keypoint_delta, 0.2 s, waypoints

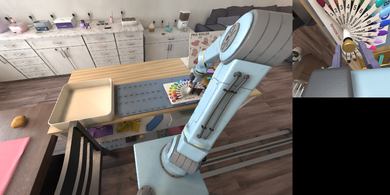R 313 472 477, 0 100 0, 3 0 100, 40. Camera 608, 0 78 62, 100 0 0

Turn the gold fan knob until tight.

R508500503525500504474500494
